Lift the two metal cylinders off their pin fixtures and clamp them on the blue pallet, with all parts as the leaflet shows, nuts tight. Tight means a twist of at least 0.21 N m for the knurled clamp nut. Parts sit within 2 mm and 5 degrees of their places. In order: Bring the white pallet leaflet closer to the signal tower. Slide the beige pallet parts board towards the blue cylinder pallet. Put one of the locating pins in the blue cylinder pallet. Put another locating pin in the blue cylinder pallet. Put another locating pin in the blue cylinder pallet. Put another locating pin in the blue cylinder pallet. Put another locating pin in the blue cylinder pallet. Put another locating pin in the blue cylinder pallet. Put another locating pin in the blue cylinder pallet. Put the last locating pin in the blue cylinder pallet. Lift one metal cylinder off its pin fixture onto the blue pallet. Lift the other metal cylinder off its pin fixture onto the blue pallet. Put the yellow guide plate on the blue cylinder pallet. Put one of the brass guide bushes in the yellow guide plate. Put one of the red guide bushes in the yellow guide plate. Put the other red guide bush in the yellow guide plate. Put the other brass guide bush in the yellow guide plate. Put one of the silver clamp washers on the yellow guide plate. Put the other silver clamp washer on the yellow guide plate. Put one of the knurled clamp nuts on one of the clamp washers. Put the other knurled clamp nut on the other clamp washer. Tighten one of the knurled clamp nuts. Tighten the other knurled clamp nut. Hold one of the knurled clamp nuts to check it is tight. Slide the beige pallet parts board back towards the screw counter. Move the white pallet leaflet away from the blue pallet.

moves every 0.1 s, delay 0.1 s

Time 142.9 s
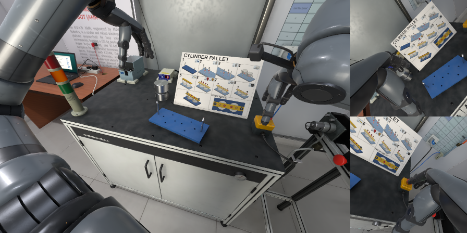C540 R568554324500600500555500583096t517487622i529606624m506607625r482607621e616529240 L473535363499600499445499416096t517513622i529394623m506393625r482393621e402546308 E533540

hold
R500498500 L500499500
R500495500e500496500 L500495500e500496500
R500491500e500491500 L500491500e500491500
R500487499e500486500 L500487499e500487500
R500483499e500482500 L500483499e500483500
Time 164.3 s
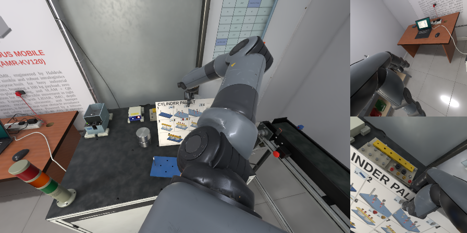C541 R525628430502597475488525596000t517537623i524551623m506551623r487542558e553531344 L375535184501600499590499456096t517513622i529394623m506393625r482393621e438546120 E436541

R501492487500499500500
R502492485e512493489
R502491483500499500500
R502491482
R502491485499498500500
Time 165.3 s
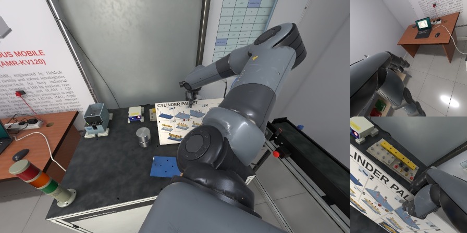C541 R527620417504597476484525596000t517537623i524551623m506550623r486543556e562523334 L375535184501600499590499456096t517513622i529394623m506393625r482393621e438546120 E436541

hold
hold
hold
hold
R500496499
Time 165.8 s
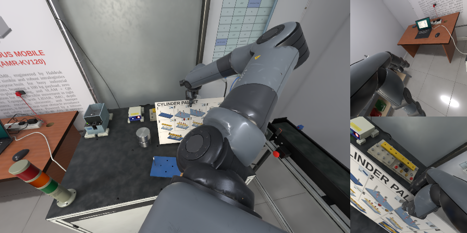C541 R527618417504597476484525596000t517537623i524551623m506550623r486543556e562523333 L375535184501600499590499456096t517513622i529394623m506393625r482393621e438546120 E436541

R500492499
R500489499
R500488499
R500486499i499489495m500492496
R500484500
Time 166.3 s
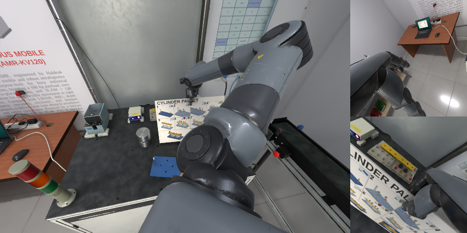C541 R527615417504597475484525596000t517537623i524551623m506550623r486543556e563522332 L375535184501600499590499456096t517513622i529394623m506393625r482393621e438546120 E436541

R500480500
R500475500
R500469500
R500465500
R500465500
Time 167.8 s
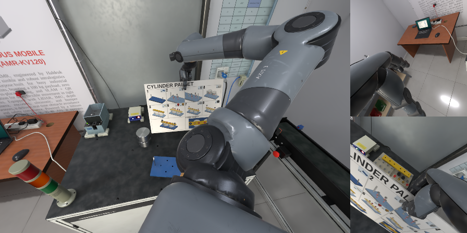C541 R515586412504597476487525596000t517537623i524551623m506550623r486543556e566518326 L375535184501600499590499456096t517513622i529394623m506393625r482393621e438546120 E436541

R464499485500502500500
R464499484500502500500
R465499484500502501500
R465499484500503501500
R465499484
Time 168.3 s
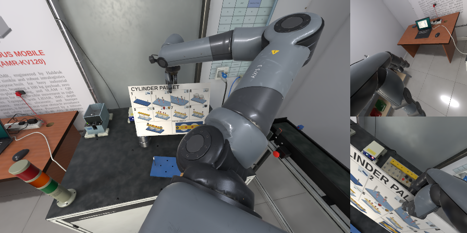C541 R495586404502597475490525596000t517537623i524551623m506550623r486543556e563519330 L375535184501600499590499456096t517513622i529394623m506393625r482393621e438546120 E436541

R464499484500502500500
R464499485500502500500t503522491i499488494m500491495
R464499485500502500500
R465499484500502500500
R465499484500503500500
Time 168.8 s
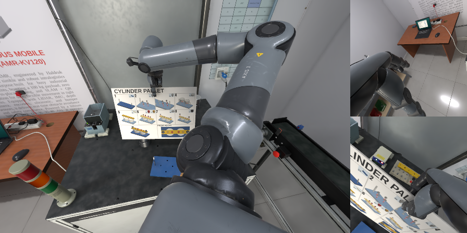C541 R476586396501597475495525597000t517536623i524550623m506550623r486543556e556523338 L375535184501600499590499456096t517513622i529394623m506393625r482393621e438546120 E436541

R465498485
R465498485500502500500
R465499484500503500500
R465499484
R464499484500502501500
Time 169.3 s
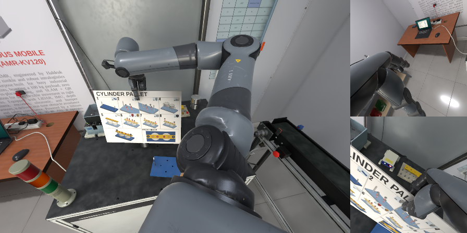C541 R457586388500597475500525597000t517536623i524550623m506550623r486543556e545531348 L375535184501600499590499456096t517513622i529394623m506393625r482393621e438546120 E436541

R464499484500502501500
R465499485500502500500e468515511
R465499484500502500500e465513509
R465498484500503500500e465513507
R465499484500503500500e466511504
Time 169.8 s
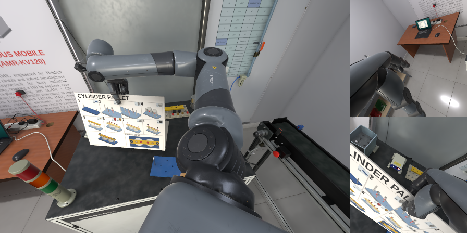C541 R438586379499597475503525597000t517536623i524550623m506549623r486543556e528540354 L375535184501600499590499456096t517513622i529394623m506393625r482393621e438546120 E436541

R465499484500502500500
R465499484500502500500
R465499485500502501500
R465499485500502501500
R466499485501502500500
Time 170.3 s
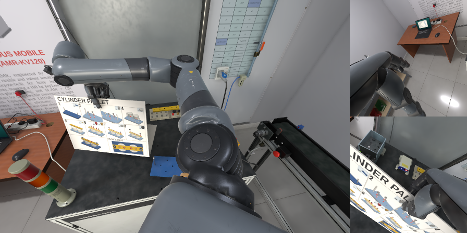C541 R419586371498597475508525596000t517536623i524550623m506549623r486543556e509545355 L375534184501600499590499456096t517513622i529394623m506393625r482393621e438546120 E436541

R469499485501502500500
R472499487500502500500
R477500489500502501500
R482501492
R489506495
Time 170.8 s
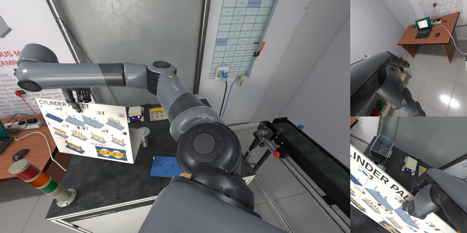C541 R402586364497597475512525596000t517536623i524550623m506549623r486543556e492548351 L375534184501600499590499456096t517513622i529394623m506393625r482393621e438546120 E436541

R494512497
R498520498
R500526499
R501531500
R501535500e502512501
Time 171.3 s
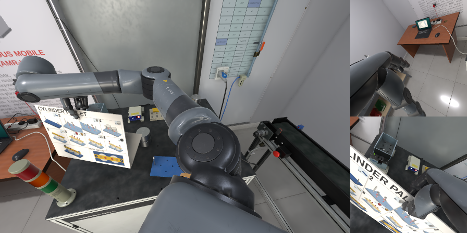C541 R399593363497597475512525596000t517536623i524551623m506550623r486543556e489552350 L375534184501600499590499456096t517513622i529394623m506393625r482393621e438546120 E436541

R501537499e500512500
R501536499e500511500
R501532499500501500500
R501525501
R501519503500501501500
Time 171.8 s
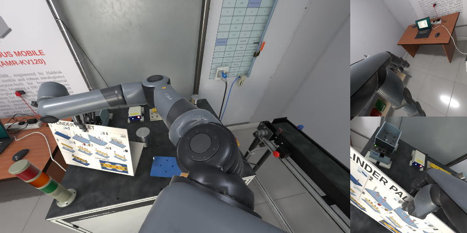C541 R399613363497597475512525596000t517536623i524551623m506550623r486543556e489559350 L375535184501600499590499456096t517513622i529394623m506393625r482393621e438546120 E436541

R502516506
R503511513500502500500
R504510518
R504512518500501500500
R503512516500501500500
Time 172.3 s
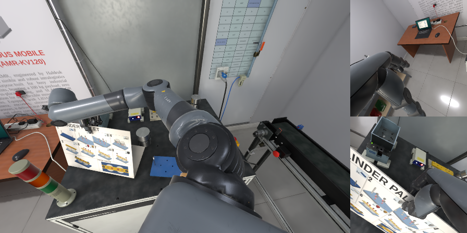C541 R399622369496597476515525596000t517537623i524551623m506550623r486543556e489562350 L375534184501600499590499456096t517513622i529394623m506393625r482393621e438546120 E436541

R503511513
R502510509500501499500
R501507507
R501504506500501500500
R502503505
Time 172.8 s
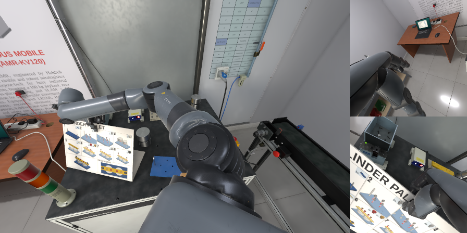C541 R401626375496597475517525595000t517537623i524551623m506550623r486543556e489564349 L375534184501600499590499456096t517513622i529394623m506393625r482393621e438546120 E436541

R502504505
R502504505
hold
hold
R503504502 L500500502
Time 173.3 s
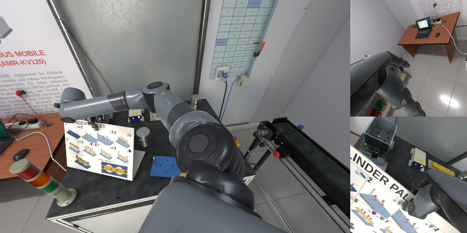C541 R401626377495597475517525595000t517537623i524551623m506550623r486543556e489564350 L375534184501600500590499456096t517513622i529394623m506393625r482393621e438546121 E436541

hold
Rt502516494i499490496m500493496
R502505502t501506499i500497499m500498499
R501505501t500499500i500501500m500501500
Rt500499500i500502500
R501504501t500499500i500502500m500502500
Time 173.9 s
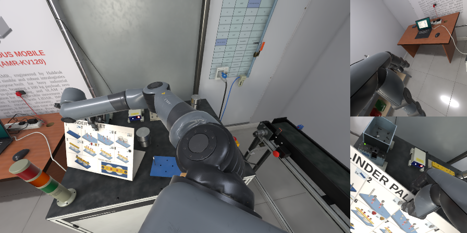C541 R401626377495597475517525595001t517534623i524552623m506551623r486543556e489564350 L375534185501600500590499456096t517513622i529394623m506393625r482393621e438546121 E436541

Rt500499499i500503500m500503500
R501499501t500496499i501507500m500508500r500499502
R501496502t500489500i501514501m500515501r500499505
R501493504t500482500i501515501m500516501r500498508
R501489506t500476500i502518501m500517501r500498507
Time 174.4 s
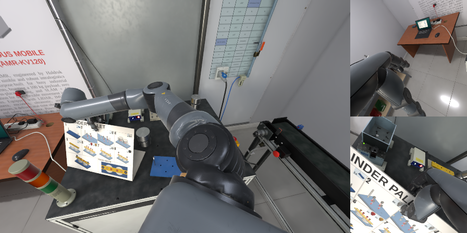C541 R401626378496597475517525595020t517526623i525562624m506562624r487542559e489564349 L375534184501600499590499456096t517513622i529394623m506393625r482393621e438546120 E436541

R501485507t500486500i501515500m500515500r500499505
R501482508t500497500i501510500m500510500r500500503
R502480509e500488502
R502481508
R501486507t500502500
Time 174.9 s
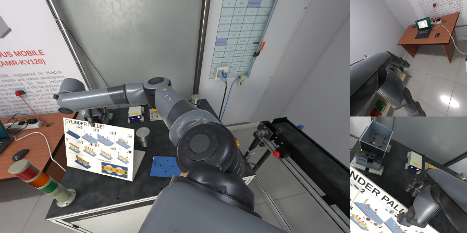C541 R402618381495597475517525595052t517511623i527579624m506579624r487540566e490560350 L375534184501600499590499456096t517513622i529394623m506393625r482393621e438546120 E436541

R500493504
hold
hold
R501491500
R503480502500501500500
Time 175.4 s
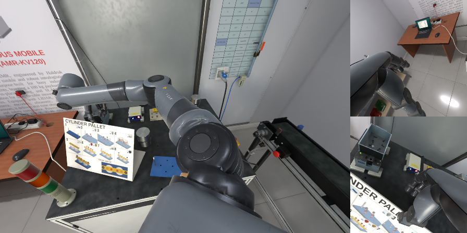C541 R402615383495597475517525595050t517513623i527580624m506580624r487540566e490559350 L375534184501600499590499456096t517513622i529394623m506393625r482393621e438546120 E436541

R507468509500502500500
R513463516500504500500
R522466526500506500500
R529477533500508499500
R532487539500509499500e516492505
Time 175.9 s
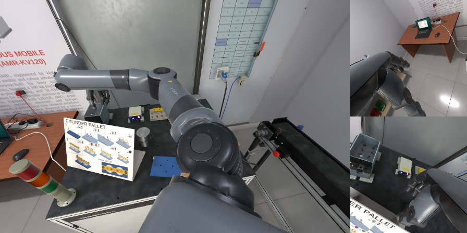C541 R409598392493597476524525594050t517513623i527580624m506580624r487540566e494553352 L375535184501600499590499456096t517513622i529394623m506393625r482393621e438546121 E436541

R534495541500509500500e516494505
R535499542500510500500e513497504 L500500500
R535500541500510500500e509498503
R533499539501509500500e508497502
R531499537501508500500
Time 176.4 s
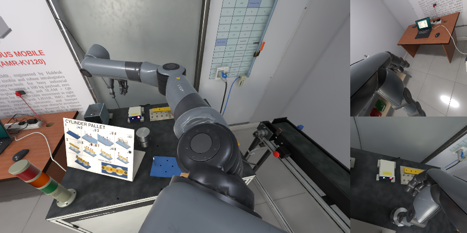C541 R426596411490597477539526589050t517513623i527580624m506580624r487540566e501550354 L375535184501600499590499456096t517513622i529394623m506393625r482393621e438546120 E436541

R526500530500507500500
R518500521500505500500
R509500511501503499500
R503500503
hold
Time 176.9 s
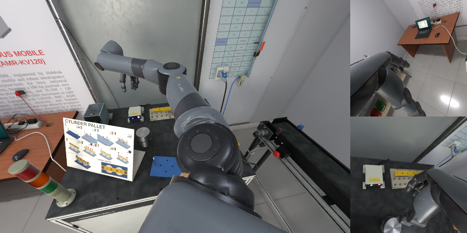C541 R438596425488597478548525584050t517513623i527580624m506580624r487540566e501550354 L375534184501600499590499456096t517513622i529394623m506393625r482393621e438546120 E436541

hold
hold
B500500504
B499500511
B499500520
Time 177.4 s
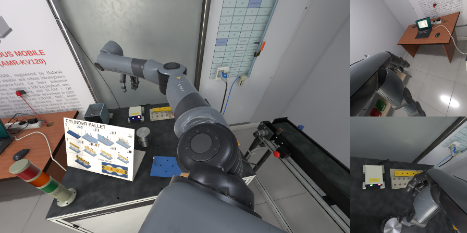C541 R438596425488597479549525584050t517513623i527580624m506580624r487540566e502550354 L375534184501600499590499456096t517513622i529394623m506393625r482393621e437546120 E436541

R498499499 L500500498 B498500529
R498498498 B498500536
B498500544
R499499498 L500500498 B497500550
B496500556
